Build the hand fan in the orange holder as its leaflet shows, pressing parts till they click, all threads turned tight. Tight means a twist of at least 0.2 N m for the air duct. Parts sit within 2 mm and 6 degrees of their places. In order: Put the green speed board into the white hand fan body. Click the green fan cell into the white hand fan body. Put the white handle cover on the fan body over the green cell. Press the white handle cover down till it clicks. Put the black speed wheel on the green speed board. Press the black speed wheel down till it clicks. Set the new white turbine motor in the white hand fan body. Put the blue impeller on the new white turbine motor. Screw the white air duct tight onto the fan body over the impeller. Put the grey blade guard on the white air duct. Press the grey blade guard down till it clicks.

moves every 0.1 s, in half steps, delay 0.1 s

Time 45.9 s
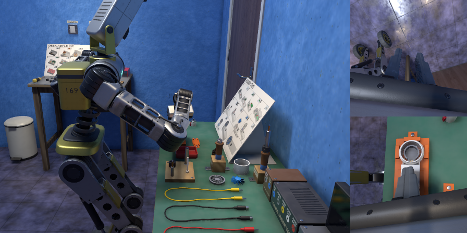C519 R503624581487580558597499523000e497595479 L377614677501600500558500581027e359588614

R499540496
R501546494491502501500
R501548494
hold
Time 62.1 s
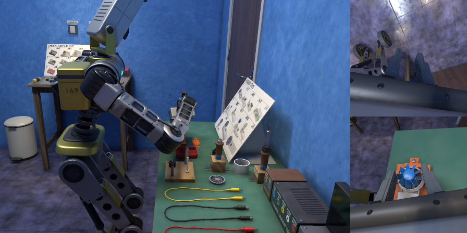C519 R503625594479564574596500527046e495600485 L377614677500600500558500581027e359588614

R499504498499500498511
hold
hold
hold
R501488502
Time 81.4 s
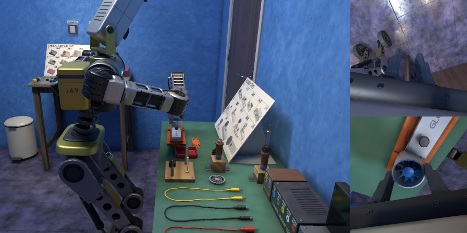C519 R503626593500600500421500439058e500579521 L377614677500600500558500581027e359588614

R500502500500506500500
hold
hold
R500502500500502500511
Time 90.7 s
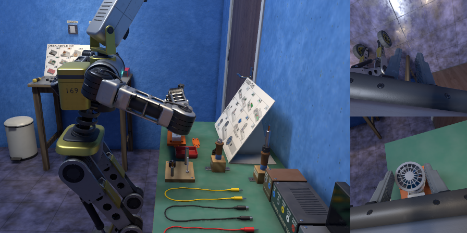C519 R503617595503567574600500497057e504581482 L378614677500600500558500581027e359588614

R502508499
R502512499
R502512499
R500510500
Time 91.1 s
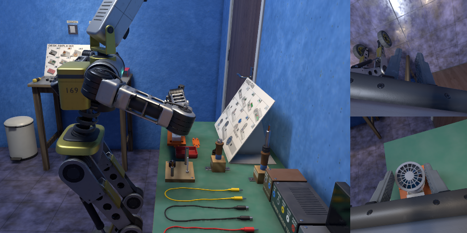C519 R503618595503567574600500497057e504582482 L378614677500600500558500581027e359588614

R500508500
R500508500
R500506500
hold
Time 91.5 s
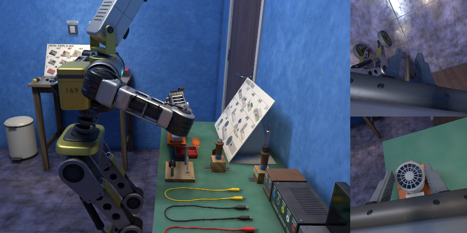C519 R503620595503567574600500497057e504583481 L377614677500600500558500581027e359588614

hold
R500504500498500501511
hold
hold
R500500500
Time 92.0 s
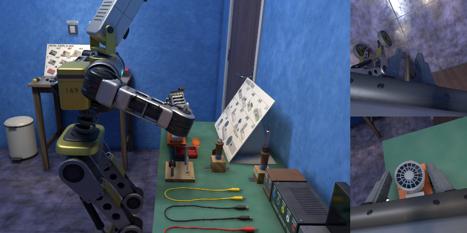C519 R503620595502567574600500497068e504583482 L378614677500600500558500581027e359588614

R500494500
R499482498
R499478498502500499478
hold
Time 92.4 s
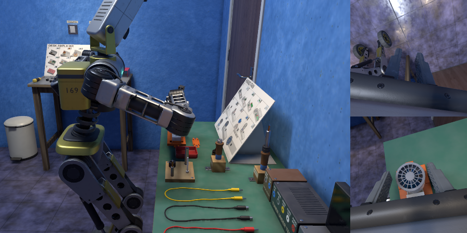C519 R503618594502567574600500497062e504582482 L378614677500600500558500581027e359588614

hold
hold
R500504500
R500514500498500501500
R502520499
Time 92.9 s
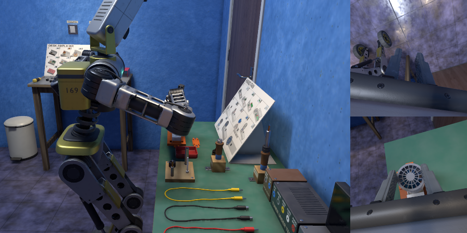C519 R503617594503567575600500497046e504582481 L378614677500600500558500581027e359588614

R501520497496500501500
R499530496493500500500
R498538494491500501500
R499546491488500501500
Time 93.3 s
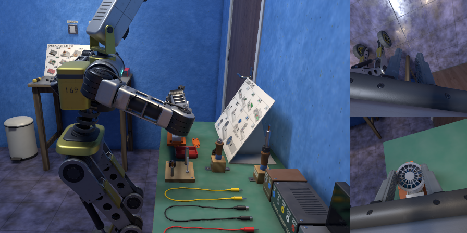C519 R503619595503567575600499497046e504583482 L377614677501600500558500581027e359588614

R501552490487502502500
R502556492
hold
hold
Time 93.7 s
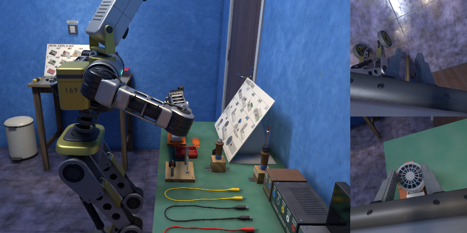C519 R503619594503567575600499497046e504583482 L377614677501600500558500581027e359588614

R502542492488500501500
R501528494491500501500
R502508499496502501500
R501488497498502501514
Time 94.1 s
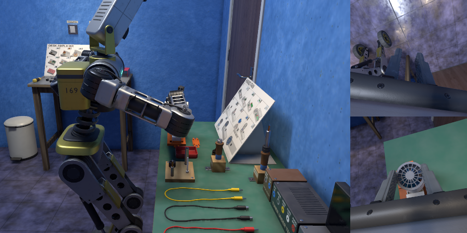C519 R503619594502566575600500497046e504583481 L377614677501600500558500581027e359588614

R502464474e506470477
R504444445
R505450417
R506460405
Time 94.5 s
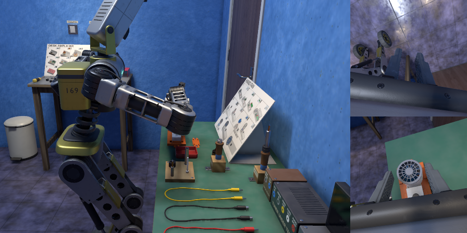C519 R503612588503567575600500496060e504579475 L378614677500600500558500581027e359588614

R506468397
R507474395
R508478392
R508482392500498500500e433470406
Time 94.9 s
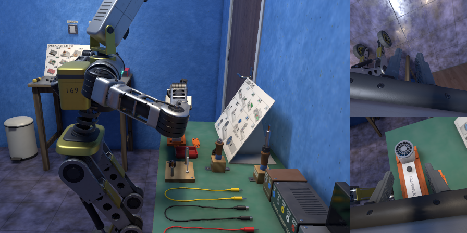C519 R505604566503567574600500496060e496572453 L378614677500600500558500581027e359588614

R506488393
R505492396
R506498415
R503504440
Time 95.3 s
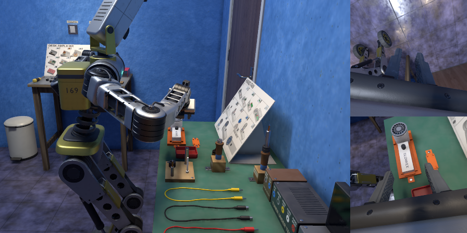C519 R506601543503567575600500497060e480567434 L378614677500600500558500581027e359588614

R503504469
hold
hold
R500502500
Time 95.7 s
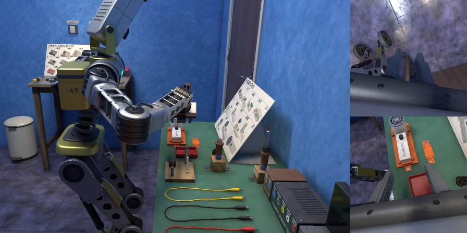C519 R507601534502567575600500497060e473566429 L377614677500600500558500581027e359588614

hold
R500500500
hold
hold
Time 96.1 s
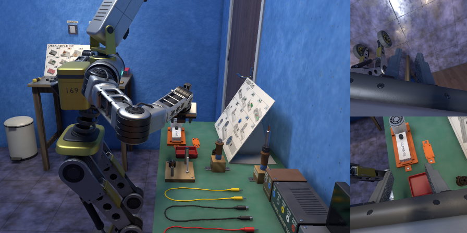C519 R507602534502567574600500497060e473566429 L378614677500600500558500581027e359588614

hold
hold
hold
hold
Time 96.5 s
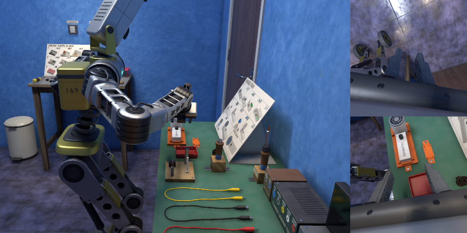C519 R507602534502567574600500497060e473566429 L378614677500600500558500581027e359588614

done
